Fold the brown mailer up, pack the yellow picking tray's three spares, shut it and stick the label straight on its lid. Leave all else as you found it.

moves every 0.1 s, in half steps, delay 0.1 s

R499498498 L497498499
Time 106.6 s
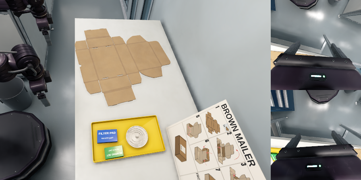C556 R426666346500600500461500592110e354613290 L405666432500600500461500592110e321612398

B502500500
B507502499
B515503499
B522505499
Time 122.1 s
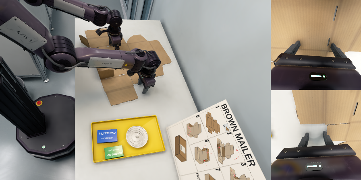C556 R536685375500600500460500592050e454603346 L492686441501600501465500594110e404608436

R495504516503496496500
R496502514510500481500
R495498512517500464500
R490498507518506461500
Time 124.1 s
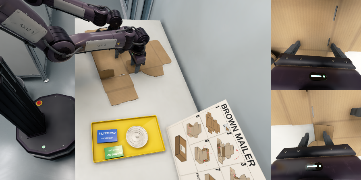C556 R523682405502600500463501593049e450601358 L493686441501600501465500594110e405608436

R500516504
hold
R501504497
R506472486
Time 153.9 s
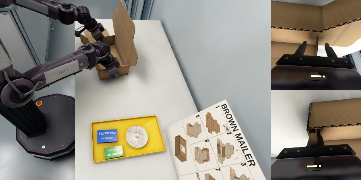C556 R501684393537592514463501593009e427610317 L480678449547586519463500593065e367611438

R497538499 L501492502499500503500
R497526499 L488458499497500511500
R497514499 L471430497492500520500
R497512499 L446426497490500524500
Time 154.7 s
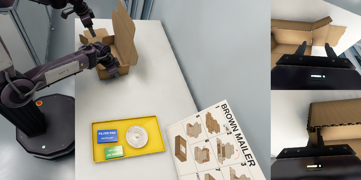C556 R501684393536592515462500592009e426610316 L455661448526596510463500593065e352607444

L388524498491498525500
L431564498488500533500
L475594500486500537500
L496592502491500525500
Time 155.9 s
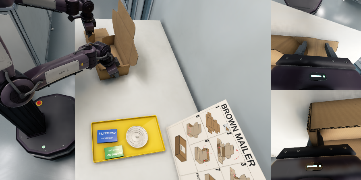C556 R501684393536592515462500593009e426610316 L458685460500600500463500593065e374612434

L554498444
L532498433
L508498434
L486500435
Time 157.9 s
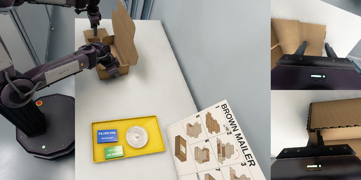C556 R501684393537592515461500592009e426610316 L458685484500600500463500593065e382612438

L479502597
L487500557
hold
L499498498
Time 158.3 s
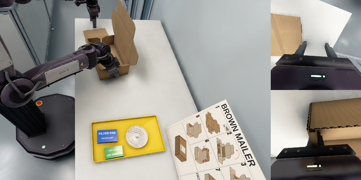C556 R501684393537592515461500592009e426610316 L455685498500600500463500593065e386612442

hold
hold
hold
hold
Le496500509
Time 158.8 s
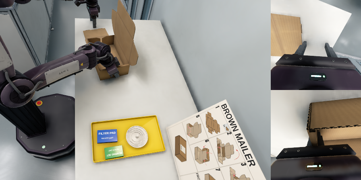C556 R501684393537592515461500592009e426610316 L455685497500600500463500593065e386612442

Le491500516
Le492500518
Le495498521
Le498498522
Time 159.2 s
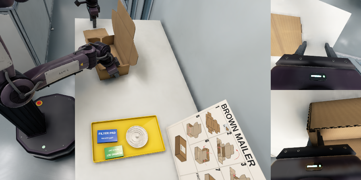C556 R501684393537592515461500592009e426610316 L455685497500600500463499593065e383612446

Le500498525
Le502496529
Le503494530
Le504494534
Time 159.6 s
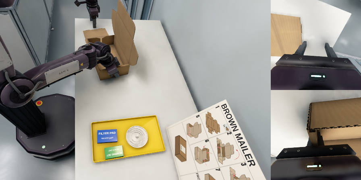C556 R501684393537592515461500592009e426610316 L455685497500600501463499593065e383612450

Le505492538
Le504490541
Le504486546
Le502484551
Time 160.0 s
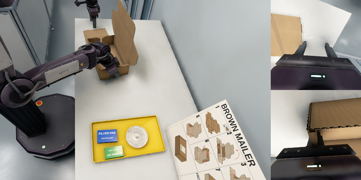C556 R501684393537592515461500592009e426610316 L455685497500600501463499593065e382609461

Le501480554
Le502478555
L502498499e503474557
L498504496497502499500e502476546
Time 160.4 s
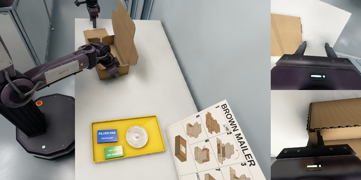C556 R501684393537592515461500592009e426610316 L455685498500600501463499593065e382604473

L493512490498508501500e497486524
L494514485500510500500
L501508481
L502508483502502492500
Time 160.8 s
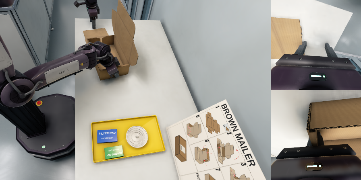C556 R501684393537592515461500592009e426610316 L455686496500600500467500594063e381602476

L500506484508502473500
L498504488513496461500
L494504489513488461500
L491502487510482472500
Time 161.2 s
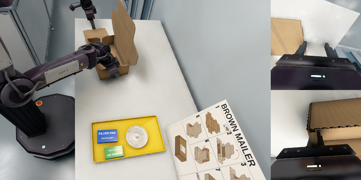C556 R501684393537592515461500592009e426610316 L455686495525596510464500593064e362600477

L487500484505472488500
L491492482499472498500
L498480479496486502500
L511474474489502501500
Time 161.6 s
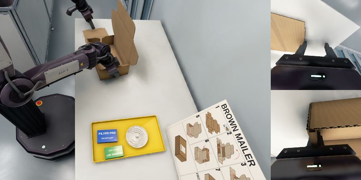C556 R501684393537592515461500592009e426610316 L453684494527595517448499586062e356600474

L520478465472516499500
L527480454461518496500
L531482438459508495500
L535488425464500496500
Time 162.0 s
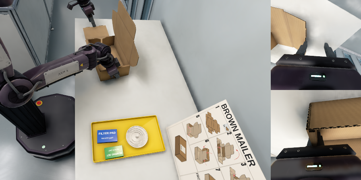C556 R501684392537592515461500592009e426610316 L457679486530595492456521587065e364603471

L535496438479496500500
L528506458493496504500
L517516484506500511500
L510522502511502512500
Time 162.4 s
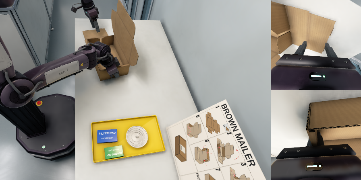C556 R501684393537592515461500592009e426610316 L464680477526595486453525585065e371606468

L506524503512500510500
L503514501509500504500
L504496498500500500500
L503484494494500497500
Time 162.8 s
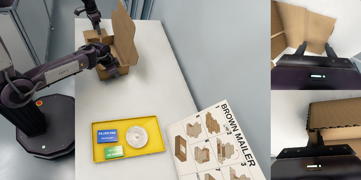C556 R501683393537592515461500592009e426610316 L465683477522597491453519586065e374606468

L504474491490500494500
L504470486488500495500
L508466480486500496500
L511464474486500496500
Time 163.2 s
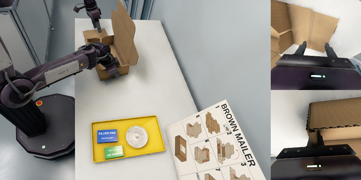C556 R501683393537592515461500592009e426610316 L466677474526595482454528584065e375607467

L514466470488500495500
L508476468485484490500
L496494471481452481500
L484510474475424475500
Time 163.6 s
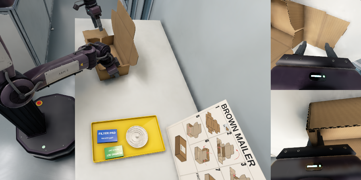C556 R501683393537592515461500592009e426610315 L468672468538589477444542571065e369609460

L482518480467412472500
L489518483464412471500
L498516483468420474500
L507506483482440483500
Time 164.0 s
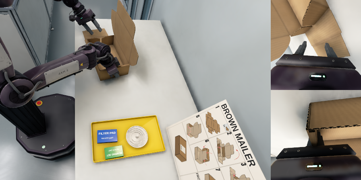C556 R501683393537592515461500592009e426610316 L465675463566574490427567513065e354608434

L512490484504466498500
L518476486519486510500
L517468484527496517500
L516464478528502519500
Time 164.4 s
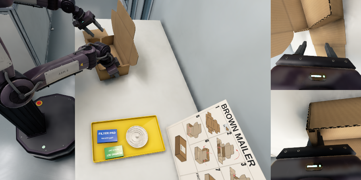C556 R501683393537592515461500592009e426610316 L469671460563577508423563508065e353606424

L517466468523510517500
L518474461522516516500
L518482457521522514500
L518494457519528515500
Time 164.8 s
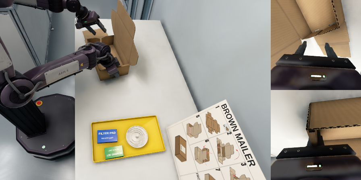C556 R501683393537592515461500592009e426610316 L473665452555582515418550527065e354608430

L520504460519534519500
L520516465523540522500
L521528471527546522500
L515536485529550521500
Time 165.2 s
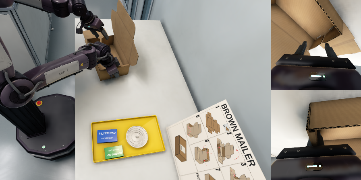C556 R501683393537592515461500592009e426610316 L477669444546588515425529559065e364611442

L506538506525550521500
L499540519520546521500
L496540522518544517500
L494536519516538512500
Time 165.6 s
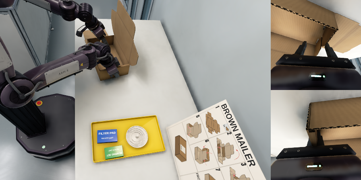C556 R501683393537592515461500592009e426610316 L478678447538591515449506586065e370611450

L495524512510526506500
L496514505507514501500
hold
hold
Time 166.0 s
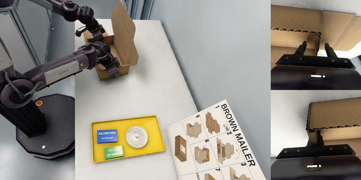C556 R501683393537592515461500592009e426610316 L477682448537591516461500592065e370610453

hold
L500500500
L500478500
L497434499
L490410510499500503500
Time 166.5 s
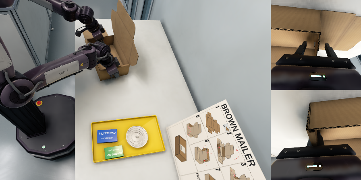C556 R501683393537592515461500592009e426610316 L477678448537591516461500592065e369610454

L479416534498500505500
L470440559496498509500
L457476586494498514500
L447500605493500517500
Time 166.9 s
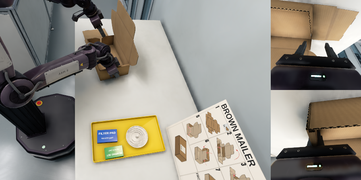C556 R501683393537592515461500592009e426610316 L472662458533593514460500592065e364610446

L443506610493500517500
L442508608493500517500
L442506608493500517500
L449520595494498519500
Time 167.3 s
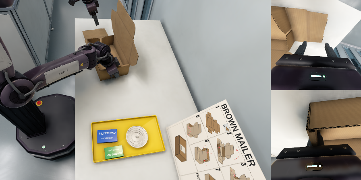C556 R501683393537592515461500592009e426610316 L459663482520598508461501592065e372612432

L463550572492498520500
L479574545492500520500
L492586518492500520500
L499578503495504516500
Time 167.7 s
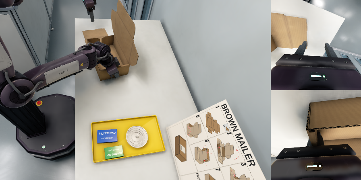C556 R501683393537592515461500592009e426610316 L452676495505600501460501592065e380612441

L504550498499510507500
L505526497501512502500
L503514496
L502506499
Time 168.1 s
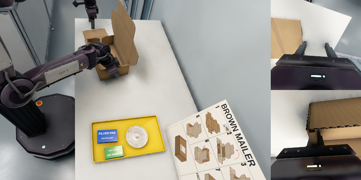C556 R501683393537592515461500592009e426610316 L453686495499600500466500594065e381612445

L502506499
hold
hold
L503506496
L502506492
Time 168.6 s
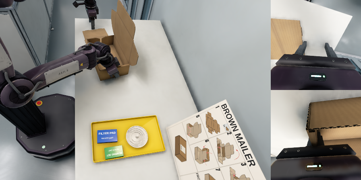C556 R501683393537592515461500592009e426610316 L453686495500600500467500594065e382612445

L505506488
L506506486501500497500
L506504486508500480500
L503502489513500461500
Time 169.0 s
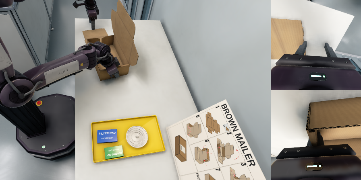C556 R501683393537592515461500592009e426610316 L454686494506600503467500594063e378612443

L501502488514492458500
L497500486513484466500
L492498484508476482500
L491494482502472495500
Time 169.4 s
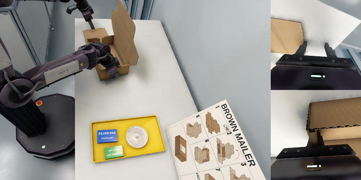C556 R501683393537592515461500592009e426610316 L453685493529595515455499589063e366611434

L499484480498482501500
L508476477494496501500
L518476470479510500500
L524480464467520497500
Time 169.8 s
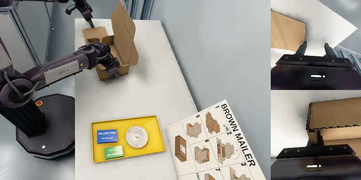C556 R501683392537592515462500592009e426610316 L453681492527596511450504586061e369611431

L519492467473516496500
L511500474
hold
hold
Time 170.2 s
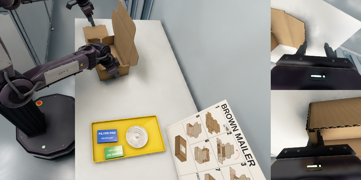C556 R501683392537592515462500592009e426610316 L455679490529596499455514588061e379611426

L505508479
R495514503 Le494502506
Le484504520
Le477504533
